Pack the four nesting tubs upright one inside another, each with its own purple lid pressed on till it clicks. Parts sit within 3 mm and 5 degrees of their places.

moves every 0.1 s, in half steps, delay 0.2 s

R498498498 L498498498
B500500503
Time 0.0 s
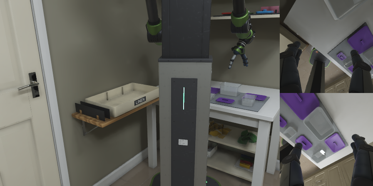C518 R683595686502600504594497534126t500425646i512574647m488574647e654518619 L572595722502600502600498502126t500575645i512426647m488426647e528529638

B499498510
B497496520
B495495530
B494494539
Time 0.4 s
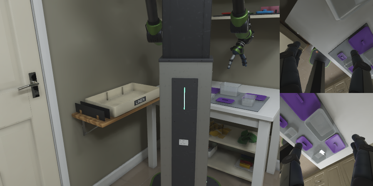C518 R680595690501600504593497537126t500425646i512574647m488574647e653518621 L568595721502600502600498505126t500575645i512426647m488426647e526529636

B494492548
B493490556
B492489563
R500498498 B491488569
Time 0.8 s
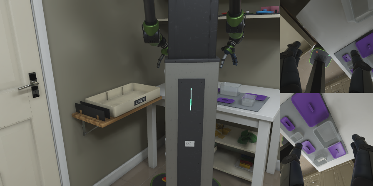C518 R664595701501600504587497550126t500425646i512574647m488574647e647518629 L549594717502600502598498519126t500575645i512426647m488426647e519529626

B490487575
B490487578
B490486580
B490486581
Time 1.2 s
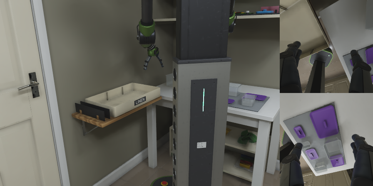C518 R636595714500600504574497567126t500425646i512574647m488574647e635518641 L520595705501600503592498540126t500575645i512426647m488426647e511529610

B489486581
B490486580
B490487577
B491488573
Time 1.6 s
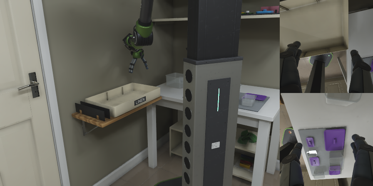C518 R598595722499600504553497585126t500425646i512574647m488574647e619518650 L489594681500600503577498563126t500575645i512426647m488426647e506529590

B491489567
B492489561
B493491553
B494492545
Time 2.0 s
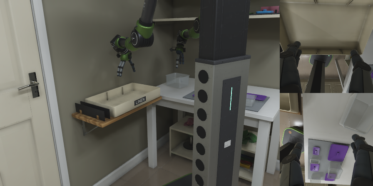C518 R574595721498600504537497593126t500425646i512574647m488574647e604518654 L473595662500600503565498576126t500575645i512426647m488426647e506529573

B495494536
B496495527
B498497517
hold
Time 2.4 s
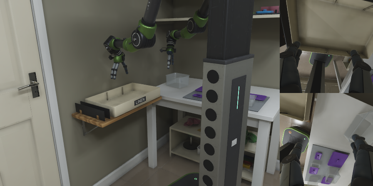C518 R558595719498600503527497596126t500425646i512574647m488574647e596518656 L465594649499600503556498583126t500575645i512426647m488426647e508529564

hold
hold
hold
hold
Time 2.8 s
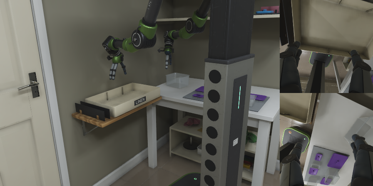C518 R556595719498600503525497597126t500425646i512574647m488574647e595518656 L464595648499600503555498583126t500575645i512426647m488426647e508529563

R504496496t500504500i500496500m500496500 L497498494
R505498493504500502500t500512500i500488500m500488500 L489498491500498500500
R513498489509502505500 L472498479500492500500
R522500482515506508500t500511499i500490499m500490499 L452498467500488500500
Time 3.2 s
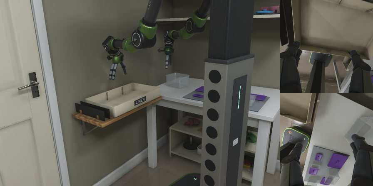C518 R557594718498600504525497597121t500430646i512568647m488568647e595518655 L463595647499600503555498584126t500575645i512426647m488426647e508529563

R535500470523508512500t500511499i500490499m500490499 L432498451500482500500
R546500461530510515500t500511500i500489500m500489500 L417498437500478500500
R555498454536512518500t500512500i500488500m500488500 L410498427500476500500
R561498453536514518500t500513500i500487500m500487500 L409498421500474500500
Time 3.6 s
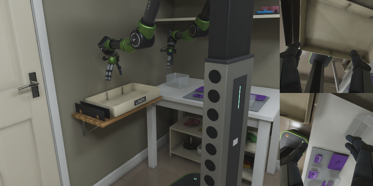C518 R561595715492599515530488595093t500445645i512554646m488554646e602528643 L454595641499600503547498588126t500575645i512426647m488426647e505529561

R561500451534514516500t500512500i500488500m500488500 L411498417500474502500
R561502453528512513500t500512500i500488500m500488500 L412500415500474502500
R562508455519512510500t500512500i500488500m500488500 L416500413500474502500
R562514457511512505500t500512500i500488500m500488500 L418500410500474500500
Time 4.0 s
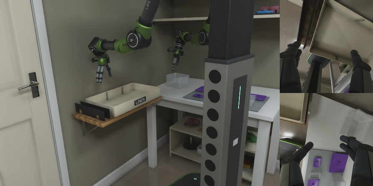C518 R571595708485593535539473588063t500459645i512540647m488540647e612536622 L438594627499600503534498594126t500575645i512426647m488426647e501529556

R562526457504514504500t500512500i500488500m500488500 L423498406500474500500
R560536457502514502500t500512500i500488500m500488500 L427498403500476500500
R562546455500514500500t500503500i500498500m500498500 L431498399498476500500
R562554455500514500500t500513496i500490498m500490498 L434500396498474500500
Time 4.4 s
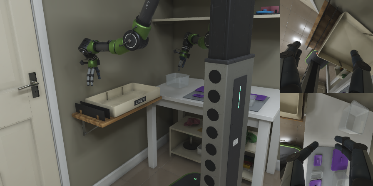C518 R581598701485590540546471584035t500474646i512526647m488526647e616538609 L425594613499600503519497598126t500575645i512426647m488426647e497528551

R562562455498514498500t500502500i500498500m500498500 L438498394498474502500
R560566457496514498500t500512496i500490497m500490497 L442500394500474502500
R560568459490514497500t500498502i500499501m500499501 L446498391500474502500
R560570459481514494500t500505499i500495499m500495499 L448498391500474500500
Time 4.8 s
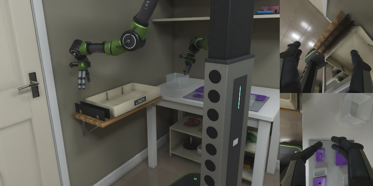C518 R592610693489591540553472580017t500484643i512518645m488518645e618539601 L413595593498600503503497600126t500575645i512426647m488426647e494529545

R560570461471514491500t500512495i500490497m500490497 L454498388498474500500
R560570461461514490500t500497501i500501501m500501501 L457498386498474500500
R558570463457512491500 L463500385498474500500
R555568466455512493500 L467500383500476500500
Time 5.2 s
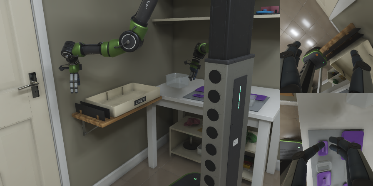C518 R601620687495596528558481579005t500490642i512512644m488512644e618539603 L406595577498600502490497599126t500575645i512426647m488426647e492528539

R545564473461510494500 L471498382500476500500
R536558478469508495500 L475498380500474500500
R523550485479506496500i500501500m500501500 L481498379498474500500
R513542491 L485498381498474500500
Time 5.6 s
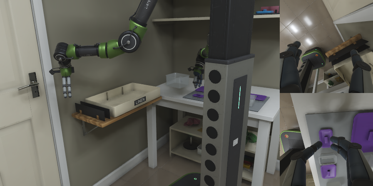C518 R609631682499600505562497578021t500480645i512518647m488518647e618538615 L400595558498600502476497597126t500575645i512426647m488426647e491528533

R508530495 L490498392498478500500
R504522498 L494498410500482500500
L497500438500488502500
R502506500 L498498462498492502500
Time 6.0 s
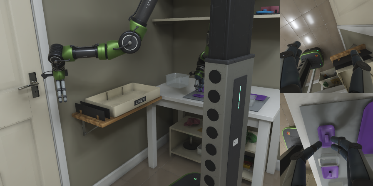C518 R610637681500600500563500578022t500480645i512519647m488519647e619537621 L398595540498600502463498593126t500575645i512426647m488426647e491528527

L500498482498496500500
R502502502
L502498498
hold
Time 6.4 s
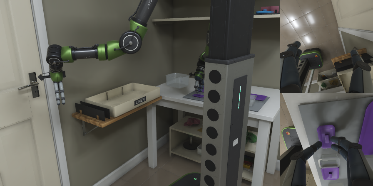C518 R610638681500600500563500578022t500480645i512519647m488519647e619537621 L397595535497600501460498592126t500575645i512426647m488426647e491528526

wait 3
R502498498 L504498498
hold
L504496498
hold
hold
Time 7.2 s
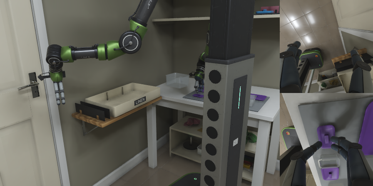C518 R610638681500600500563500578022t500480645i512519647m488519647e619537621 L397595535497600501460498592126t500575645i512426647m488426647e491528526

L504498500
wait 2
R504500500
R504502500
R504510500498500500500
R502520502
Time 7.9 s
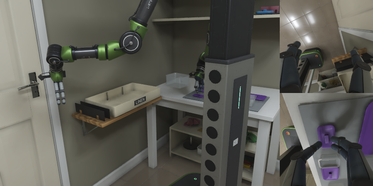C518 R610638681500600500563500578022t500480645i512519647m488519647e619537621 L398594535498600501460498592126t500575645i512426647m488426647e492529526

R502530500
R502534500
R502528500
R502518500
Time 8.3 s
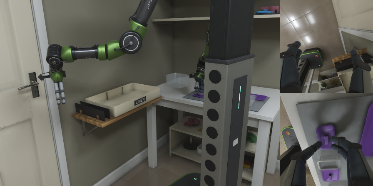C518 R611642681500600500563500578022t500480645i512519647m488519647e619536626 L398594535498600501460498592126t500575645i512426647m488426647e492529526

R502508500
hold
hold
hold
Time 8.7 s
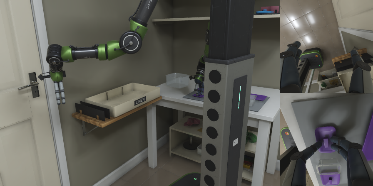C518 R611645681500600500563500578022t500480645i512519646m488519646e619535628 L398594534497600501460498592126t500575645i512426647m488426647e492529526

Rt500499501
hold
Rt500504500i500496500m500496500 L502498500
hold
Rt500505500i500496500m500495500
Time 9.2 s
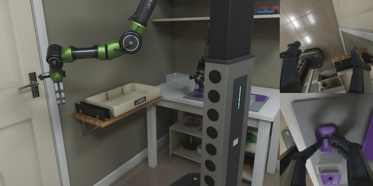C518 R611644681500600499563500578021t500480645i512518646m488518646e619535628 L398594534498600501460498592126t500575645i512426647m488426647e492528526

Rt500505500i500496500m500495500
Rt500505500i500496500m500495500
Rt500505500i500501500m500501500
Rt500506500i500501500m500501500
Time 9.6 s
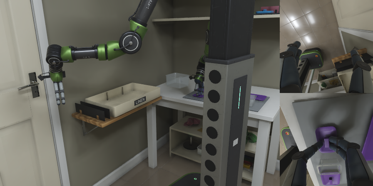C518 R610644681500600499563501578014t500483646i512514647m488514647e619535628 L398595534498600501460498592126t500575645i512426647m488426647e492528526

Rt500506500
Rt500506500
Rt500504500
Rt500504498i500496499m500495499
Rt500507496i500493497m500492497
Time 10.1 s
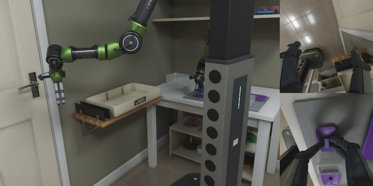C518 R610644681500600499563501578011t500488646i512516647m488516647e619535628 L398595534498600501460498592126t500575645i512426647m488426647e492528526

Rt500510494i500490496m500490496
Rt500511495i500492497
R504500500
R504492500t500510496m500493498
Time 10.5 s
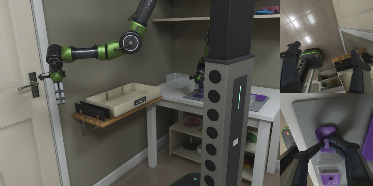C518 R610645681500600499563501578008t500488645i512514646m488514646e619535628 L398595535498600501460498592126t500575645i512426647m488426647e492528526

R504472500500498500500
R504442498500496500500
R507426493500486500500
R513424489500474500500
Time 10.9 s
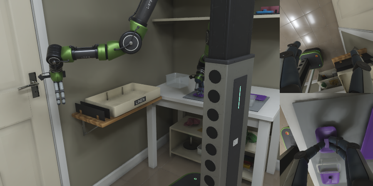C518 R611641682500600499562500578008t500488645i512514646m488514646e619536624 L398594535498600501460498592126t500575645i512426647m488426647e492529526

R520440484500456500500
R528464481500440500500
R532484478500428500500
R536496476500422500500
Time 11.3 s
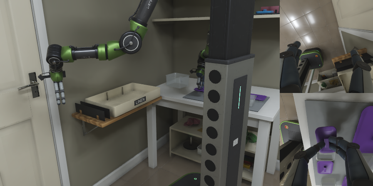C518 R613630679500600500545500590008t500488645i512514646m488514646e619537617 L398595534498600501460498592126t500575645i512426647m488426647e492529526

R536500476500420500500
R537502474500420500500
R538504476500420498500
R537506474500420498500
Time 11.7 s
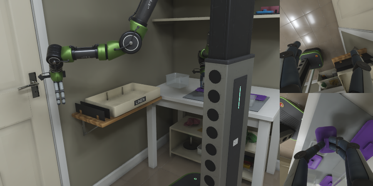C518 R619630676499600501501499600008t500488645i512514646m488514646e618538615 L398594535497600501460498592126t500575645i512426647m488426647e492528526

R535508474500420498500
R536508476500420498500
R536508476500422498500
R534508476500426498500
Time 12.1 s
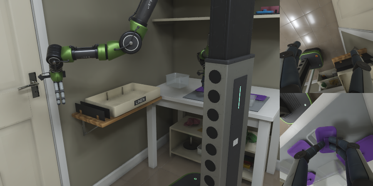C518 R625631672500600501457499590008t500488645i512514646m488514646e618538609 L398594534498600501460498592126t500575645i512426647m488426647e492528526

R530508479500436498500
R523506485500452500500
R515506490500470500500
hold
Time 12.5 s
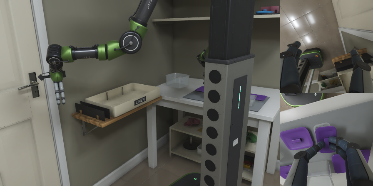C518 R630633668500600500426500567008t500488645i512514646m488514646e618539603 L398594534498600501460498592126t500575645i512426647m488426647e492528526

R504504498
Rt500509497m500492497
R502502500
hold
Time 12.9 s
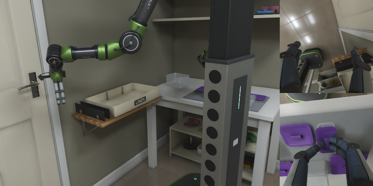C518 R631633668500600500422500563008t500488645i512514646m488514646e618539602 L398595535498600501460498592126t500575645i512426647m488426647e492528526

hold
R500502496
R497504494
R495510490
R495516490
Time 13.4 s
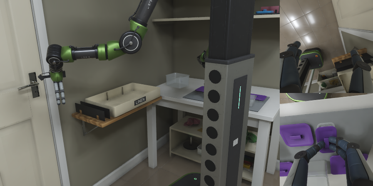C518 R630634668500600500422500563008t500488645i512514646m488514646e618539601 L398594535498600501460498592126t500575645i512426647m488426647e492528526

R497522492
R500524498
R502518500
R502512500
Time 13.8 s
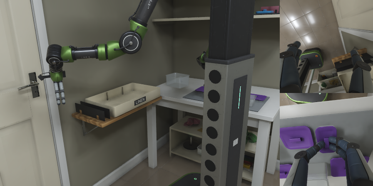C518 R629636666500600500422500563008t500488645i512514646m488514646e618539602 L398595534498600501460498592126t500575645i512426647m488426647e492528526

R502506500
hold
hold
hold
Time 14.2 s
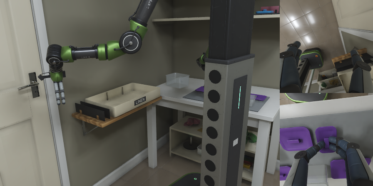C518 R629638666500600500422500563008t500489645i512514646m488514646e618539603 L398595534498600501460498592126t500575645i512426647m488426647e492528526

R502508500
R502512500
R502516500
R502518500
R502520500t500510496
hold
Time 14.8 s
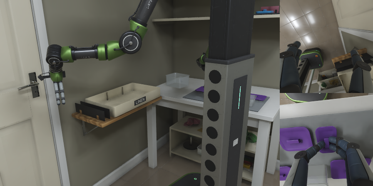C518 R629638666500600500422500563008t500489645i512514646m488514646e618539604 L398595534498600501460498592126t500575645i512426647m488426647e492528526

R502520500
hold
hold
R502510498
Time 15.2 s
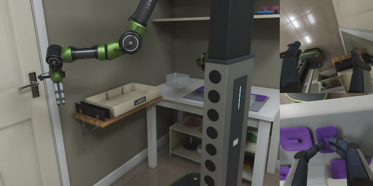C518 R629638666500600500422500563008t500489644i512514646m488514646e618539604 L398595534498600501460498592126t500575645i512426647m488426647e492528526

R502496498
R502466498
R502430498
R502402498
R502394496
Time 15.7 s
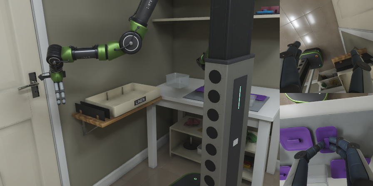C518 R629634667500600500422500563008t500489645i512514646m488514646e618539601 L398594535497600501460498592126t500575645i512426647m488426647e492529526

R502414496
R502440500
R504470500
hold
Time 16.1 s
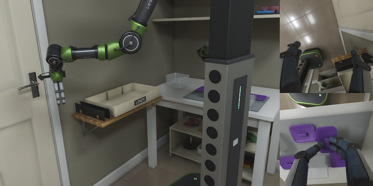C518 R629619666500600501422500563008t500489645i512514646m488514646e618539594 L398595534498600501460498592126t500575645i512426647m488426647e492529526

hold
R502498500
hold
hold
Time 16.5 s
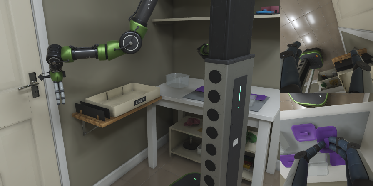C518 R629618666500600500422500563008t500489645i512514646m488514646e618538594 L398594535497600501460498592126t500575645i512426647m488426647e492528526

hold
B497499500
B488497497
B474494493
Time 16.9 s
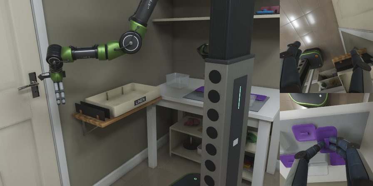C518 R629618666500600500422500563008t500489645i512514646m488514646e619538594 L398595534498600501460498592126t500575645i512426647m488426647e492528525

B460491489
B450488487
B443486486
B441486485
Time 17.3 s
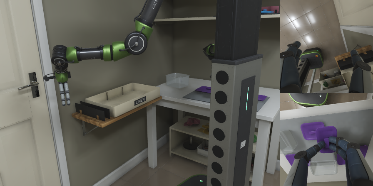C518 R645618656500600500424500565008t500489645i512514646m488514646e632538583 L410595531498600501463498593126t500575645i512426647m488426647e505529519

B445487485
B452489487
B463491490
B476494494
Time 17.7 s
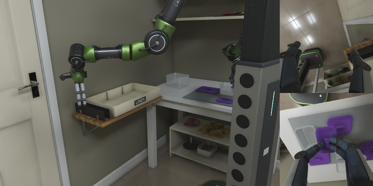C518 R671618638499600500427499568008t500489645i512514646m488514646e654538567 L430594523497600501466498594126t500575645i512426647m488426647e522528508

B490498497
hold
hold
hold
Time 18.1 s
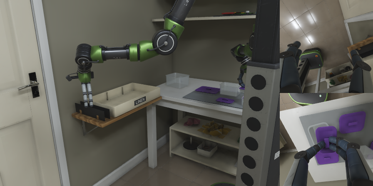C518 R677618633500600500428499569008t500489645i512514646m488514646e659538563 L435594521497600501468498595126t500575645i512426647m488426647e527528505

hold
R508500495500500500500
hold
hold
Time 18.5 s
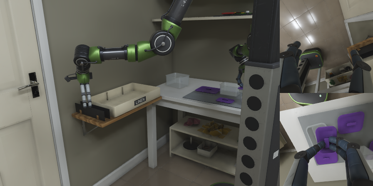C518 R676618634500600500428500569008t500489645i512514646m488514646e659538563 L434595522498600501468498595126t500575645i512426647m488426647e527529505

hold
hold
R506500499500498500500
R513500495500494500500
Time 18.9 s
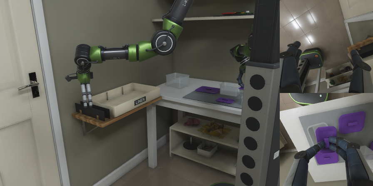C518 R676618633500600500428500569008t500489645i512514646m488514646e659538563 L434595522498600501468498595126t500575645i512426647m488426647e527528505

R527500489500486500500
R537500486500480500500
R539504488500478500500
R533508488500480500500
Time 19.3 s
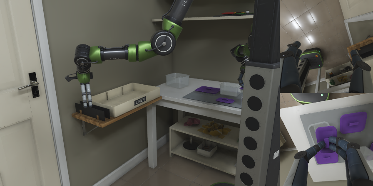C518 R679618632500600500423500564008t500489645i512514646m488514646e659538561 L434594522498600501468498595126t500575645i512426647m488426647e527528505

R521512494
R512516497 L502498500
R506514499
R504510500
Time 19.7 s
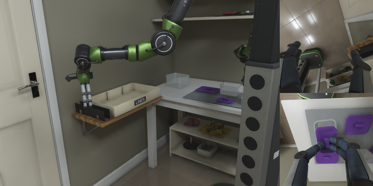C518 R683620631500600500418500557008t500489645i512514646m488514646e658538560 L434595522498600501468498595126t500575645i512426647m488426647e527528505

hold
hold
hold
R502504500
R504512500t500508497i500494498m500493498
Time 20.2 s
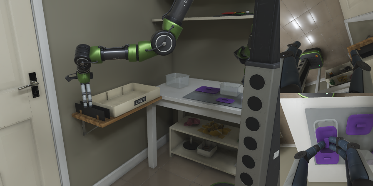C518 R683621631500600500418500557008t500489645i512514646m488514646e658538560 L434594522498600501468498595126t500575645i512426647m488426647e527528505

R506532497500498502500t500507497m500494498
R506552497t500506498i500495499
R504566498m500495499
R504570498
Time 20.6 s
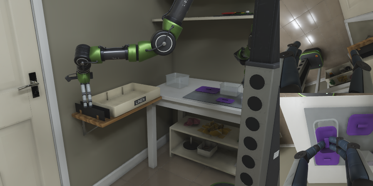C518 R684625631500600500418500557009t500489645i512515646m488514646e658538561 L434595522498600501468498595126t500575645i512426647m488426647e527528505

R502556498t500506498
R502536500t500505498i500496498
hold
R502506500
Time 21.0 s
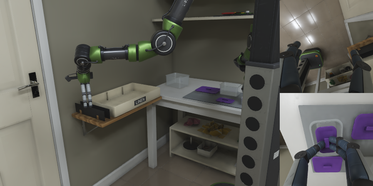C518 R684635631499600500418500557009t500488645i512515646m488515647e659539566 L434594522498600501468498595126t500575645i512426647m488426647e527528505

Ri500496499
hold
hold
hold
